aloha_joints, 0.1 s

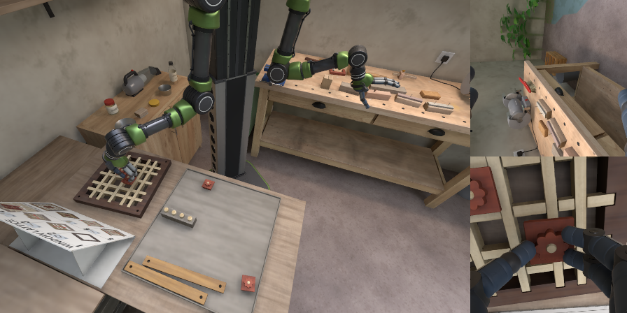R joints 78 2 89 -31 -72 -119, 126 -646 90, 5 5 -100, 69 72 7, 23, tips 0 -20 145, 12 20 147, -12 20 146. L joints 43 -14 132 0 -92 0, 402 520 317, 66 62 -42, -31 -28 -91, 126, tips 0 75 145, 12 -74 147, -12 -74 147. Torso joints 830. Base. Camera 835 -545 882, -56 35 -75, 49 87 4
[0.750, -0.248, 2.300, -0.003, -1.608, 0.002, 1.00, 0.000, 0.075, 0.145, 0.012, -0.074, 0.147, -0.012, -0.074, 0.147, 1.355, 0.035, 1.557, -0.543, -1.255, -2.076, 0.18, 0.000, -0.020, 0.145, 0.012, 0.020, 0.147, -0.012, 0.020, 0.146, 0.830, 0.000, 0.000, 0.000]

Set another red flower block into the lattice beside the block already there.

[0.750, -0.247, 2.299, -0.003, -1.608, 0.003, 1.00, 0.000, 0.075, 0.145, 0.012, -0.074, 0.147, -0.012, -0.074, 0.147, 1.453, 0.121, 1.440, -0.525, -1.159, -2.160, 0.07, 0.000, -0.006, 0.140, 0.012, 0.007, 0.143, -0.012, 0.009, 0.142, 0.830, 0.000, 0.000, 0.000]
